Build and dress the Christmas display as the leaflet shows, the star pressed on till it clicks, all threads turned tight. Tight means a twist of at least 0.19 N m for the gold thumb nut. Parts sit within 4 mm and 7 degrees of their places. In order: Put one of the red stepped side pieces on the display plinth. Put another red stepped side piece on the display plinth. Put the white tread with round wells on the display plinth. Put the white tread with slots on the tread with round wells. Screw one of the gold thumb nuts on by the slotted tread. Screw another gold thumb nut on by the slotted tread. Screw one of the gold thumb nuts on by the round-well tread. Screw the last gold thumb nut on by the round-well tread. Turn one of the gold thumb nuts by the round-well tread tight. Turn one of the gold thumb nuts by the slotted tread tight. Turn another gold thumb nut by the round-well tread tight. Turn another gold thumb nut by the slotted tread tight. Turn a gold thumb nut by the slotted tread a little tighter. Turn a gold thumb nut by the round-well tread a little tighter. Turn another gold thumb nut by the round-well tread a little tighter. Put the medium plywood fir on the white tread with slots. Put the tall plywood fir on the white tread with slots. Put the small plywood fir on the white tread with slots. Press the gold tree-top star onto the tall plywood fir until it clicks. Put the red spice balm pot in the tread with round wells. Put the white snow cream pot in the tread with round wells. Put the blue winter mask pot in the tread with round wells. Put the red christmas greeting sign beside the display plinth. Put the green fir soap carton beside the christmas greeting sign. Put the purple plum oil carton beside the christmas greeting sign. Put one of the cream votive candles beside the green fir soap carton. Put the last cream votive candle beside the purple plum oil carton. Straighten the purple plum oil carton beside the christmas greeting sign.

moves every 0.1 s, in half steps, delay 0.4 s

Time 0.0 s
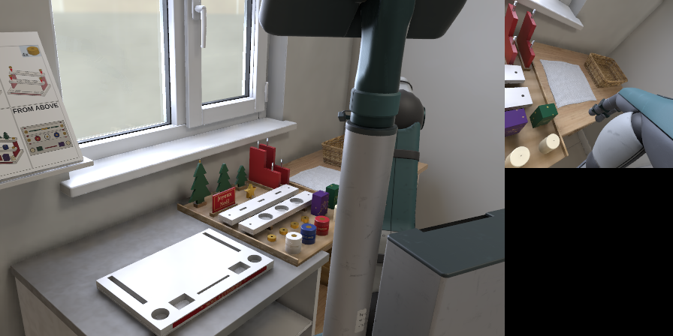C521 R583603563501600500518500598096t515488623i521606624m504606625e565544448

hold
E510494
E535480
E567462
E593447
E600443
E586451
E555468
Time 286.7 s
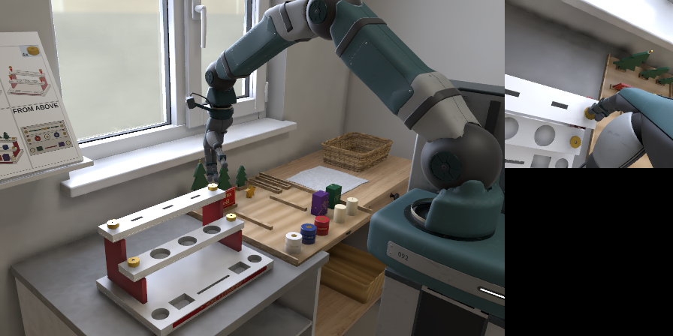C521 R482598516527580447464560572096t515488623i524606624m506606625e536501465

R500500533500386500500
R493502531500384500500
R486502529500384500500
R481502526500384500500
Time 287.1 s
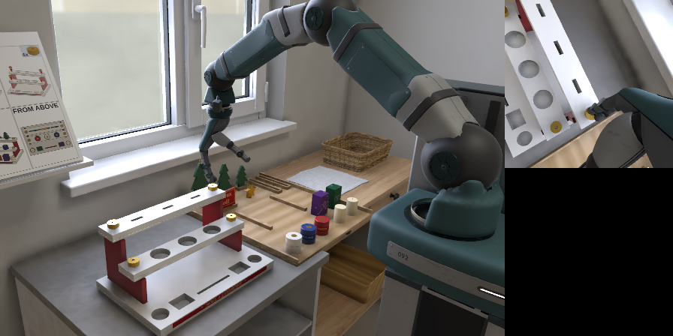C521 R487599523558580486422560520096t515488623i524606624m506606625e535504467

R474500522500382500500
R468500516500382500500
R469504507500394500500
R482516501500438500500
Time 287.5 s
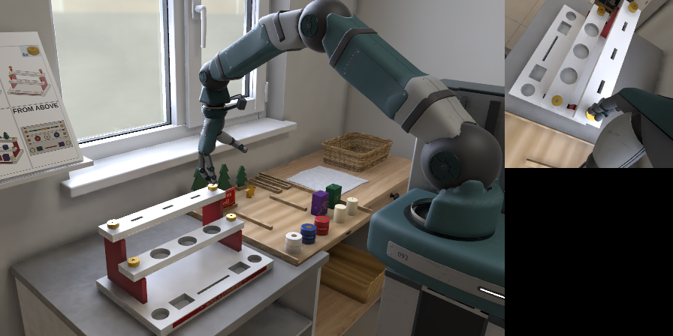C521 R486599531548580536435560453096t515488623i524606624m506606625e533507468

R497522500500490500500
R516516499500552500500
R527514497500598500500
R533514491501616501500m501504500
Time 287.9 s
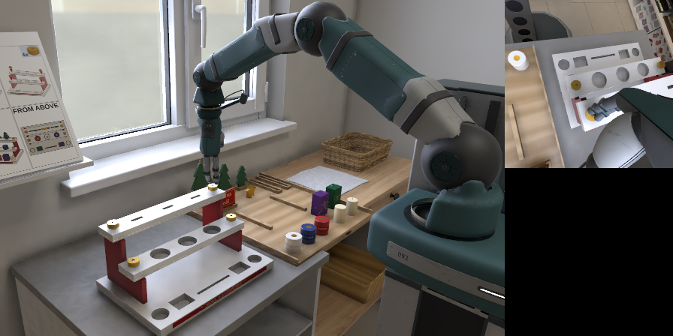C521 R478600536505580560494560420096t515488623i524606624m506606625e531508468

R532514484501620501500
R526514478500620500500m501505500
R519514474500618500500
R514514471500618500500m501505500
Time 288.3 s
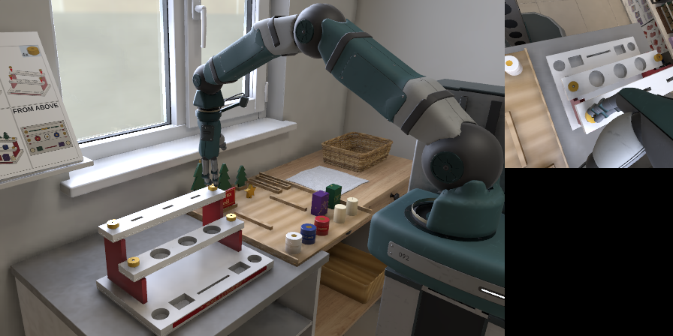C521 R481601535522580556472560425096t515488623i524605625m506604625e531509469

R510514469497618500500m501506500
R501512469496618498500i499502499
R493512469496618498500m500507499
R487512471496616498500
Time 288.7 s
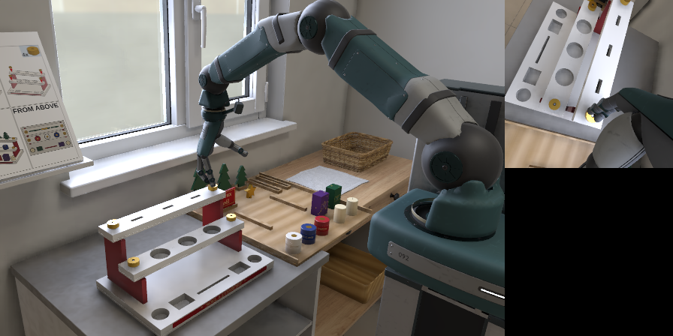C521 R486601528556580520424560475096t515488623i524605625m506604625e533507468

R482512475496616498500m500508499
R478512479496614498500i498501500
R474512486494614497500i499500500
R471512492494614497500i500499501m500507500
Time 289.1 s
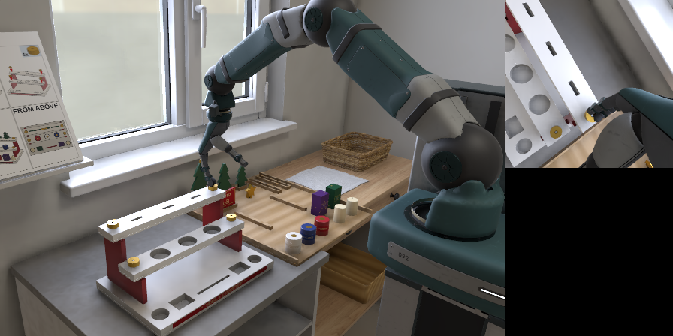C521 R485601520550581470431558543096t515488623i525606624m507604625e535504467

R469514496494614497500m500507500
R470514500496614498500
R473516506496614498500
R474518513494614497500m499504501
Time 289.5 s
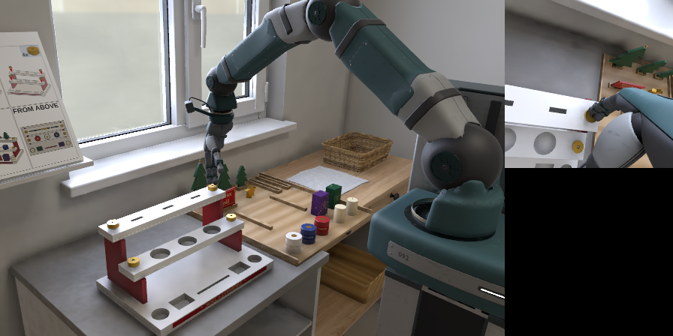C521 R479601515509581442486558580096t515488623i523607624m507606624e535501465

R478518518494614497500m498502502
R481520521496616498500m497501502
R485520519499604499500m496500502
R490520510500564500500m495499502
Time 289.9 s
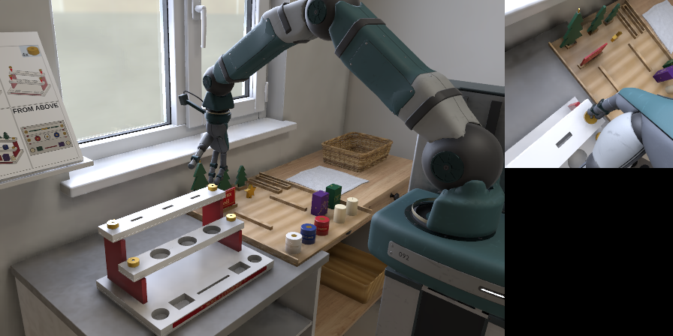C521 R470601519456580459555560558096t515488623i523604625m509610624e534502465

hold
Rm494498503
R490520493501504501500m493497503
Rm493496503
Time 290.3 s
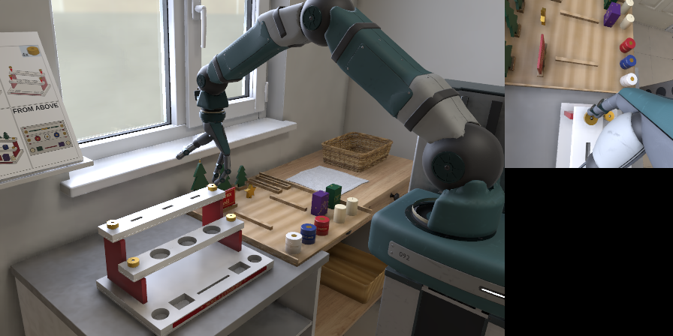C521 R468600525440580495580560506096t515488623i523604625m511610624e532504465

Rm492496502
hold
Rm491495502
Rm490495502
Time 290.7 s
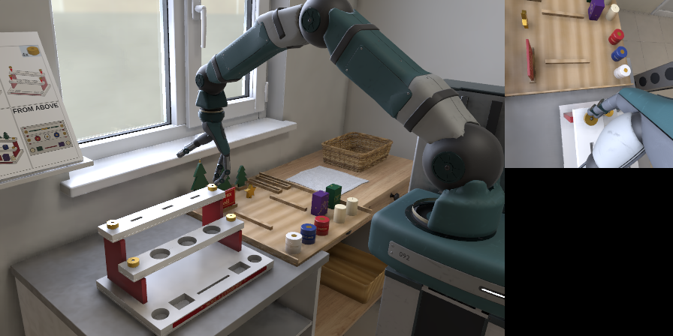C521 R468600526440580500580560499096t515488623i523604625m511610625e532504465

Rm490494502
Rm490494502
Rm489493502
hold
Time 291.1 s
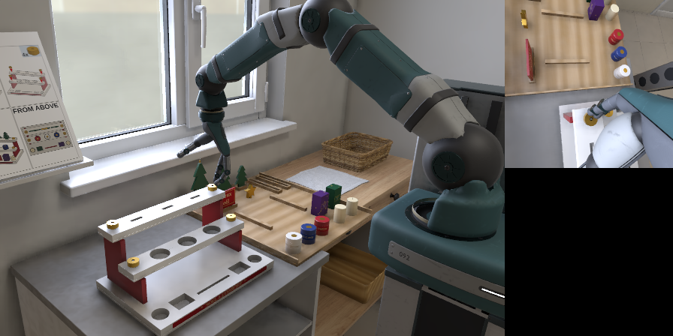C521 R468601526440580499580560499096t515488623i523604625m510609625e532504465

R496506498m497502500
R496496498m501503500
R496478498m505504499
R500452500m506503499
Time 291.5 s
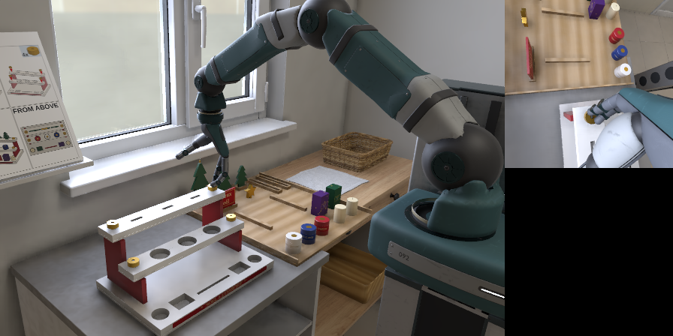C521 R467601525440580500580560499096t515488623i524605625m502601627e531505465

R503450500m505502499
R501474501m503501499
R497494500
hold
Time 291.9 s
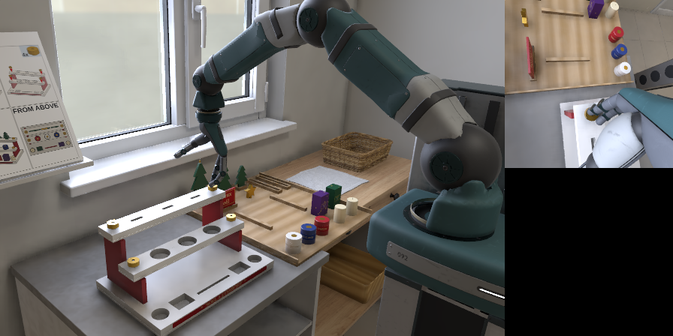C521 R466600525440580501580560499096t515488623i523605625m501604627e532503464

hold
hold
hold
Rm500499500
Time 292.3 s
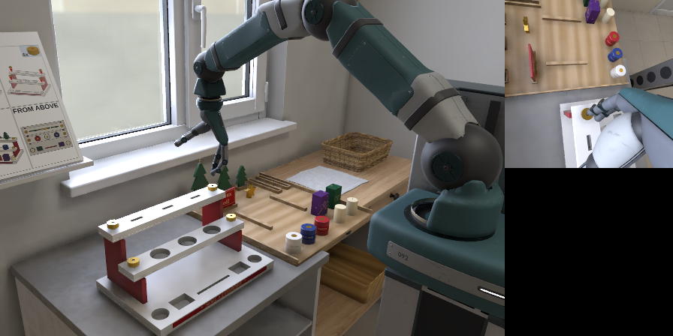C521 R466593525440580501580560498096t515488623i523605625m506606625e533501463

Ri498501499m499485500
Ri495501499m499453485
Ri493502499m499445465
Ri494503498m501458453
Rm501482464
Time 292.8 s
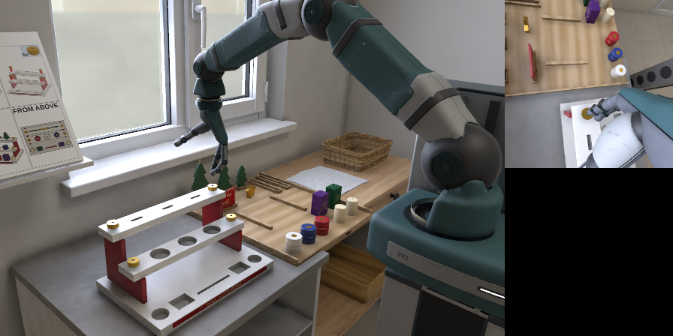C521 R466593525440580501580560498096t515488623i523604625m506605625e533501463

Rm501495483
Rm500499494
hold
Rm500500499
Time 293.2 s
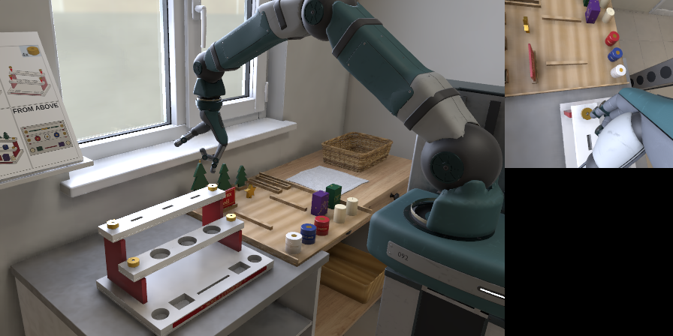C521 R466593525440580501580560498072t515488623i516603625m505546585e533501463

hold
R504504502504480504500t500515501i500489500
R510512505514442509500t500516500
R514518506521416511500t500514498i500490499
R515518508524408508500t500510492i500490488
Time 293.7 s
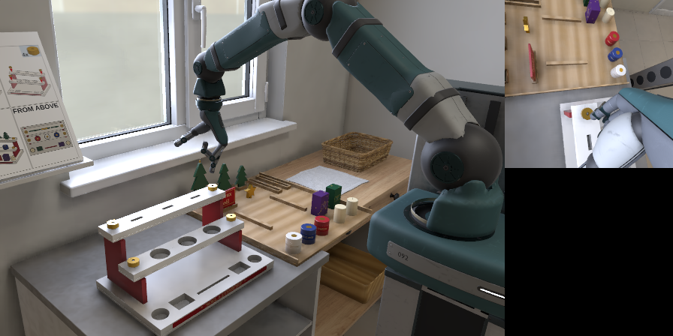C521 R466593525440580501580560498070t515488623i515601625m506544574e533501463

R514518506528408504500t501512484i501488482
R510516505531410501500i501490484
R510514505534412498500t501511490i501491493
R510514502537412496500t499501498i499501500
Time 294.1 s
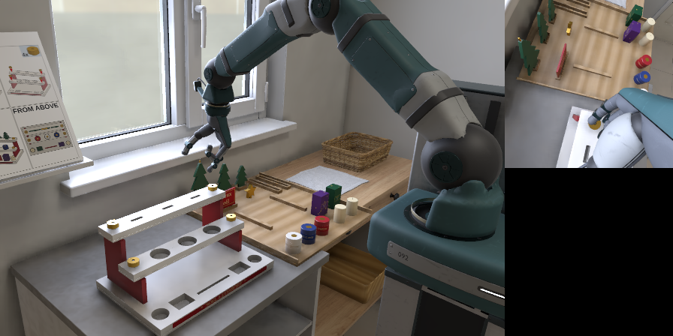C521 R468596526439577481567563540047t515505623i515589625m506544574e536498463

R508514500538412491500t500504498i500498499m500500498
R507514499540414490500t501504499i501496499m501500500
R506516497541416486500t501505499m500500501
R507516496544416483500m500500501
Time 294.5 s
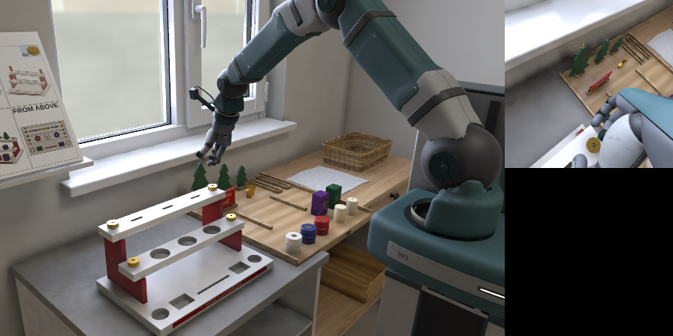C521 R472600526462585464515544589026t516518607i516574608m506544574e540495463

R509518495546418482500t500499500i500499500
R509518492549420479500t500501499i500498499m500500498
R509524492549424479500t500498500i500499500m500500499
R509536492547432478500t500501500i500497500m500500499
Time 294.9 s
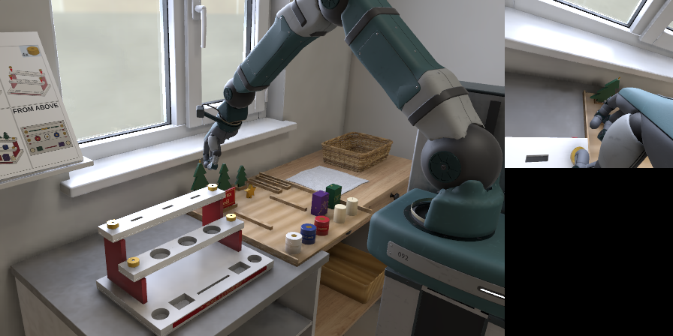C521 R474603526489596475464520591021t517522607i517571607m506544574e540494462

R507534493536450483500i500501501m500500501
R503516497517476492500
R501504499t500501500
hold
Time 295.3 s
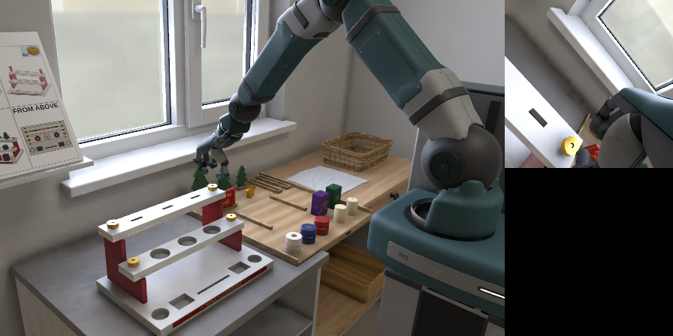C521 R477609526511598516416500554020t517522606i517569607m506544573e539494461

hold
R499508499493508504500
R499518499487516507500
R499522499486520508500
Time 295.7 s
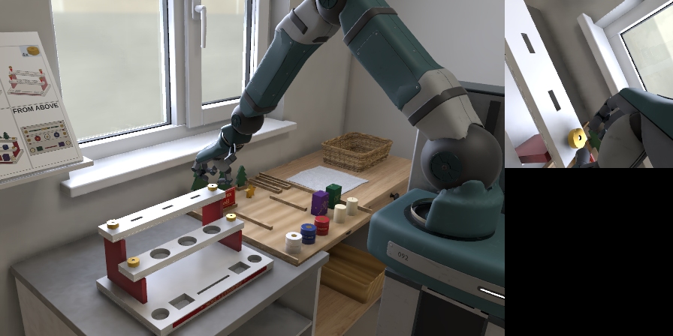C521 R478612526512596525411500545019t517523606i517570608m506544574e539494461

R499520499488518508500
R500512500493510504500
R500504500
hold
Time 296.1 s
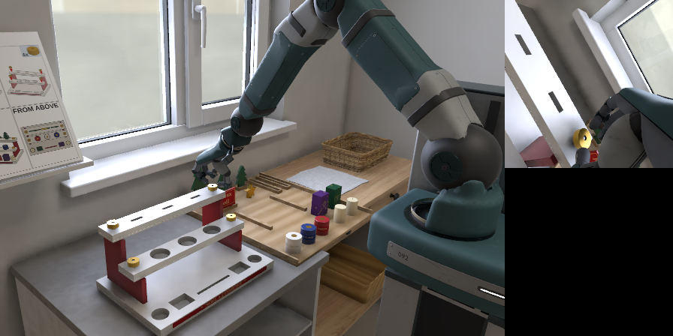C521 R477614526511598518415500552019t517524606i517570608m506544574e538495462

hold
R500498500
Rt500505500i500495500
hold
Rt501504500i501495500
Rt501502500i500499500
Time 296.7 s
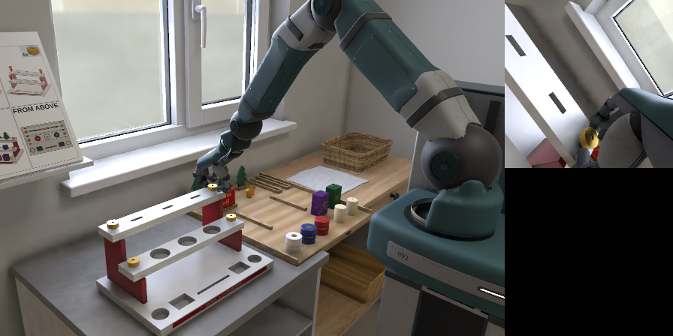C521 R477616526509599513418500558019t517524606i517570608m506544574e537497463

hold
Rt500502500i500501500
Rt500503500
Rt500503500
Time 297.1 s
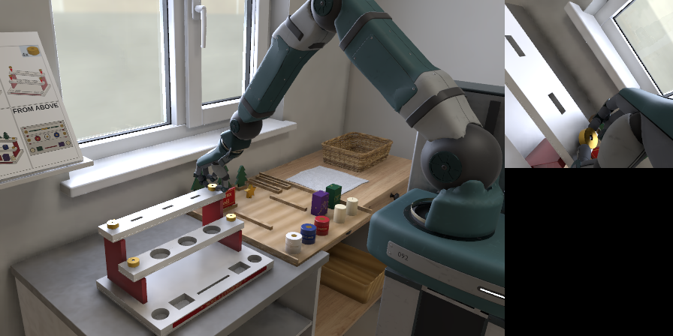C521 R477616526509599513418500558012t518528606i517566608m506544574e537497463

Rt500499499i500497499
Rt500501498i501494498m500500498
Rt500503498i501493497m500500497
Rt500504498m500500497
Rt500503499i500496499m500500497
Ri500497499m500500497
Rm500500497
Rm500500497
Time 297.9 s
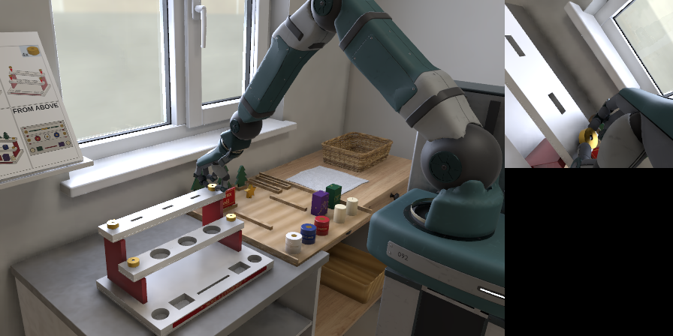C521 R477616526509599513418500558010t518529606i518565607m506544572e537497463

Rt500506498i501493497m500500497
R500498500499502501500t501509497i502491496m500500497
R500500500493512507500
R500500500487524512500t501510496i502490496m500501498
R501500499485528514500m500501498
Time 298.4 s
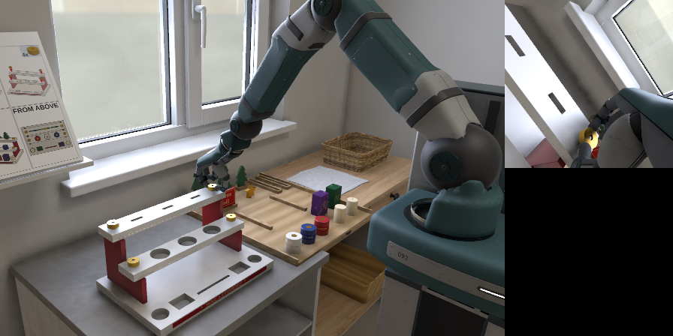C521 R477616526509599513418500558010t518530606i517566608m506544568e537497463

R501500499485528514500t502509496i501491496
R501500499487528515500
R501500499487530518500t503511495i501489495
R503500500487530518500t504513494i502487494
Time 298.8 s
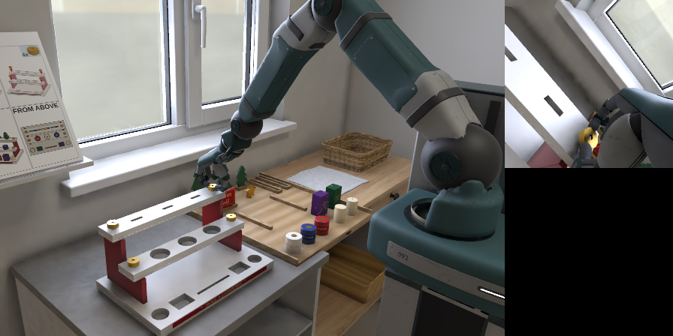C521 R477616526506600507424500565010t517530606i518565608m506544565e537497463

R503500500488528517500t505515493i503485493
R503500500490528518500t505517492i503484491
R503502500491528520500t505519491i503482490
R501502499494518511500t505520490i503481489
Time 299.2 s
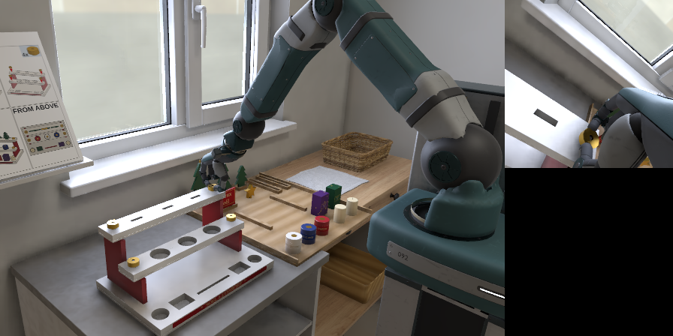C521 R477616525494600496440499580010t515530606i518565608m506545563e538497463

Rt506520490
hold
R500502500500500500500
Rt504515493i501485492
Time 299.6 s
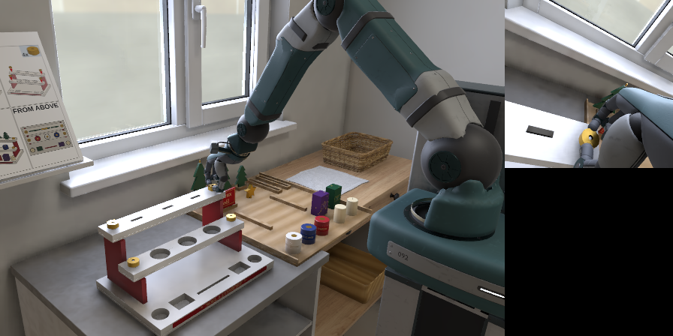C521 R476616525478597491460499592009t515531606i518565608m506545563e539497464

Rt501505498i500494498
Rt500499500i500501500
Rt500497500i501503500
R501500499t500495500i500506500
Rt501493501i499506500m500499505
Rt501495500i498503499m500498507
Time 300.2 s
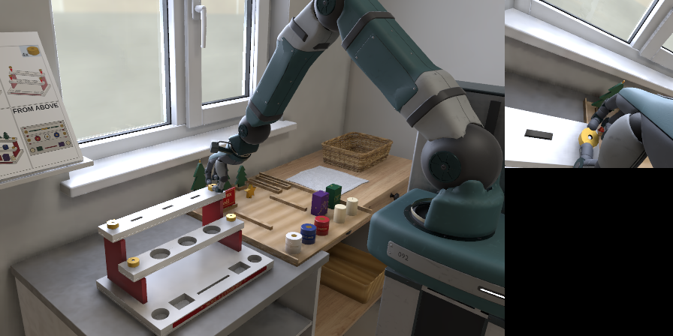C521 R476616525477597491461500592009t515531606i519565608m506545563e539497464

Rm500498507
Rt501500500i499499500m500500506
Rt501500500m500501504
Rm500501503
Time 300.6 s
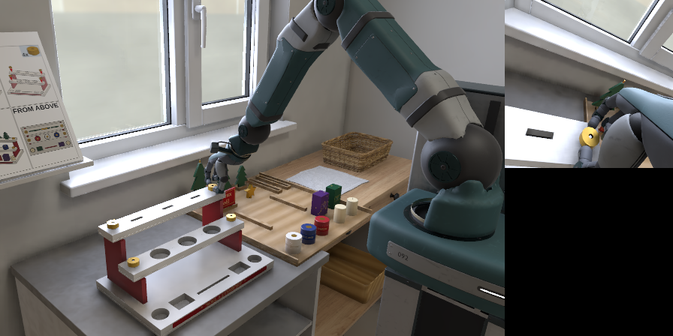C521 R476616525477597490461500592017t515526606i519570608m506544564e539497464

hold
hold
R497500500518470484500
R496498501535440467500
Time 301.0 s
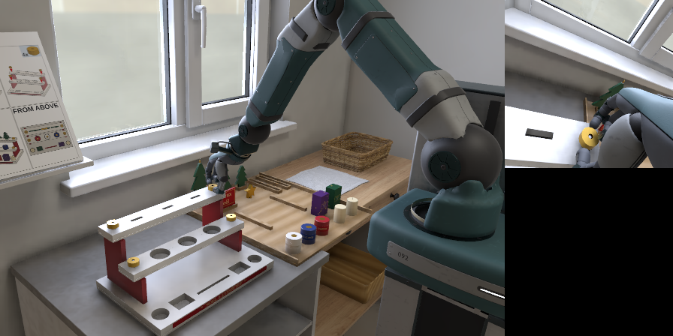C521 R476616525477597490461500592019t516523606i517571608m506543573e539497464

R496498501541430462500
R497500500542430460500
R500500500544432462500
R500500500541436465500
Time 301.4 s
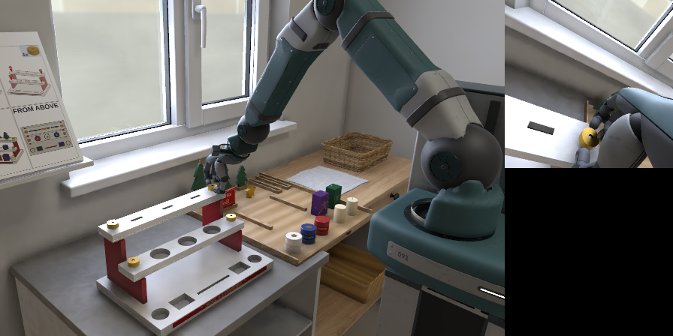C521 R476616525487599497447496584019t517523606i517570608m506544574e539497464

R499500499525460477500
hold
hold
R500500500500500500500
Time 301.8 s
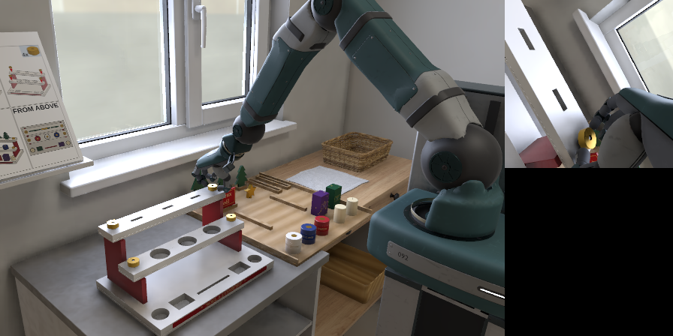C521 R477616527511594532408498539019t517523606i517570608m506544574e537497462

hold
hold
R501500499
R503500497t500505500i500495500
hold
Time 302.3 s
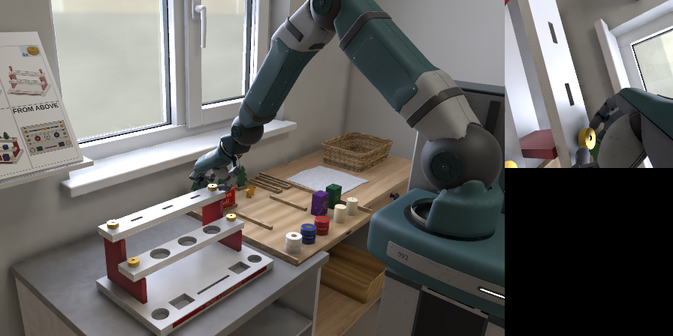C521 R477616527512592536406500533019t517523606i517570608m506544574e537497462

Rt501504500i501495500
Rt501502500i501495500
Ri500500499
Rt500502500
Rt500499500i500498499
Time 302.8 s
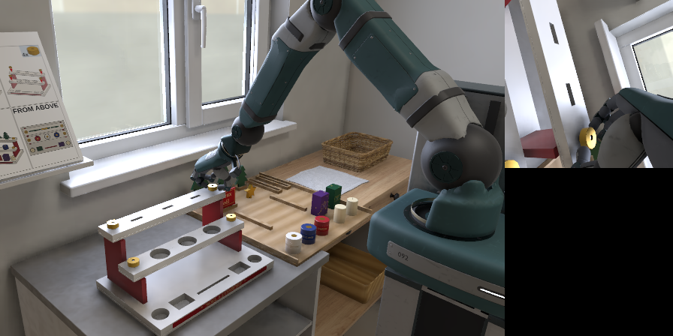C521 R477616526512592536406500533014t517526606i517567608m506544574e537497462

Rt500501499i501494499m500500499
Rt500503498i501492498m500500497
Rt500505498i501492497
Rt500505498i501492497m500500497
Rm500500497
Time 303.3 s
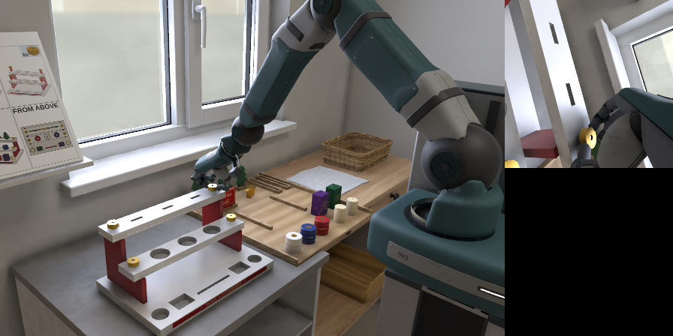C521 R477616526513592536406500533011t517528606i517566608m506544574e537497462

Rm500500497
Rm500500497
Rm500500497
Rt501507497i502490495m500500497
Rt501513494i503484492
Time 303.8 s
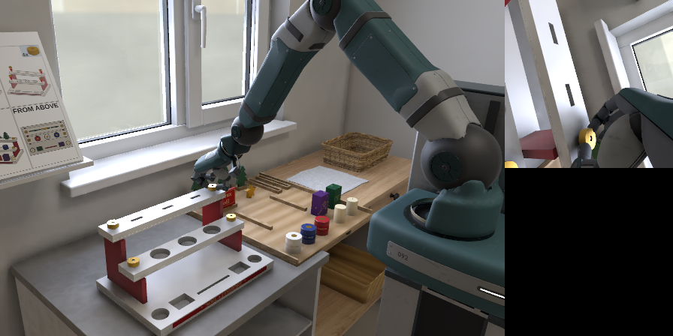C521 R477616527512592536406500533010t517529606i518564608m506544569e537497462

R503500500499502501500t502518491i504480488m500501498
R503500500491510503500m500501498
R503500500486516505500t502519490i504479487
R504502499484520507500
R504502499483522508500m500500499
R504502499483522508500
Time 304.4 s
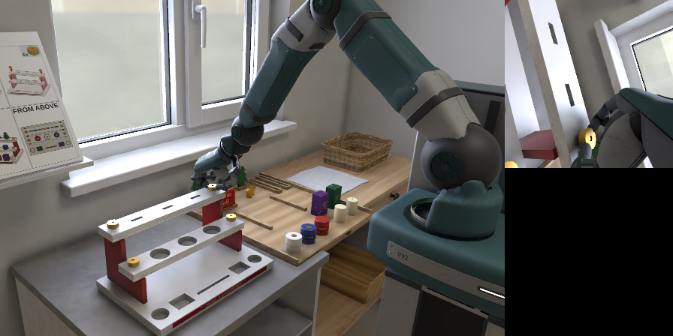C521 R477616527512593536406499534009t517530606i518564608m506544565e537497462

R504502499484522507500
R504502499486522508500
R503502497486522508500t505520489i502479488
R503502497486522508500
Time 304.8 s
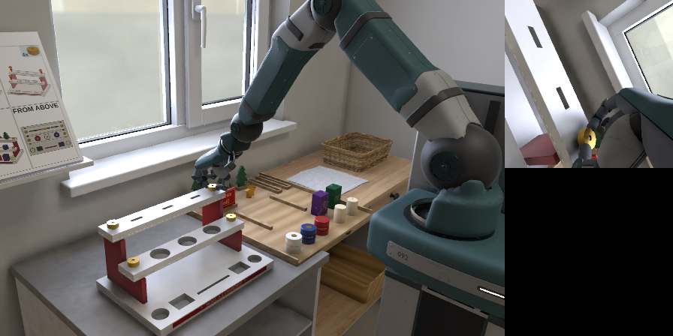C521 R477616526511597522413499549010t516530607i519564608m506545563e537497462

R504502499487522509500
R504504499488522511500
R504504499488522511500
R506504497488522511500t508521488
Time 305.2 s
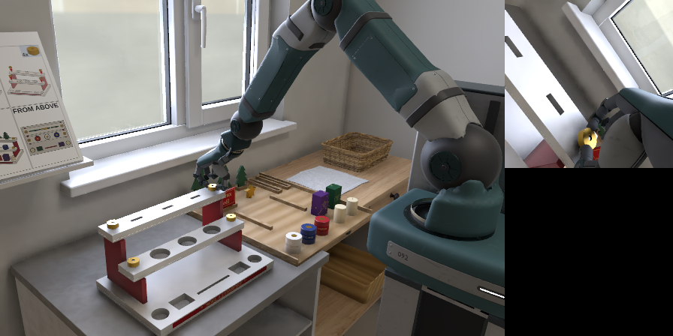C521 R477616526508599512420499560010t514530607i520564608m506545563e537497463

R503504497490520510500
R503504497493512504500
hold
Rt510521488
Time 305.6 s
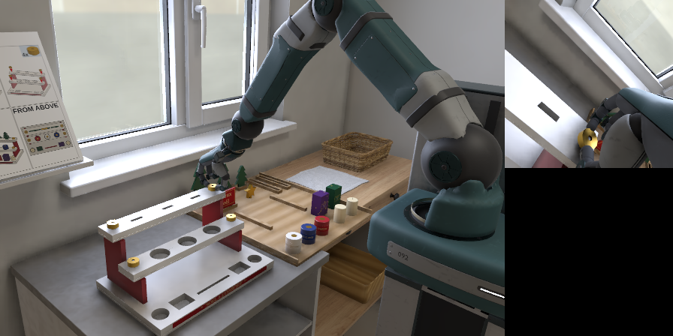C521 R477616526500600501432499573010t512530607i520564608m506545563e538497463

R504504499500502500500
hold
hold
Rt509516492i501483491
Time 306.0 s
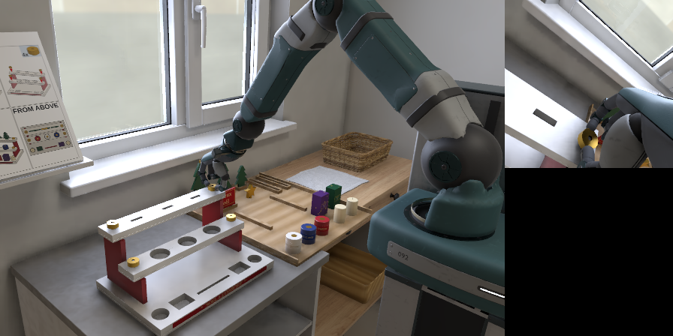C521 R477616525497600498437500578010t512530607i520564608m506545563e538497463

Rt503506498i500494498
Rt500499500i501501500
Rt499497500i501503500
Rt499494501i501505500
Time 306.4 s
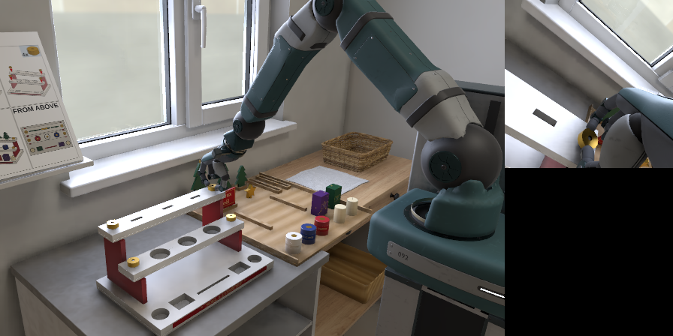C521 R477616525496600498437499578010t512530607i519564608m506545563e538497463

Rt502493500i499506500m500499505
Rt504496499i498505499m500498507
R500498500t504499499i498502499m500499509
Ri498499499m500500506
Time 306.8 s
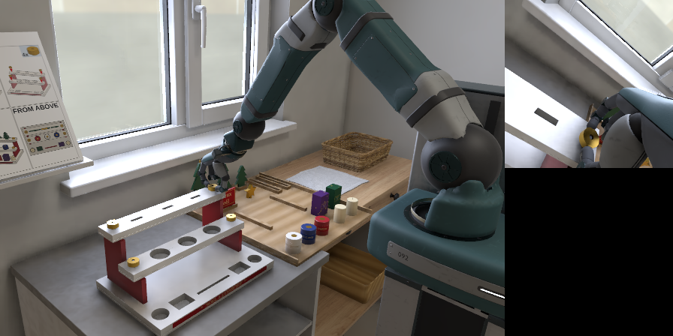C521 R477617525497600498437500578013t512528607i520567608m506545563e538497463

Ri499499500m500501504
Rt501501500
hold
Rt501500500m500500501
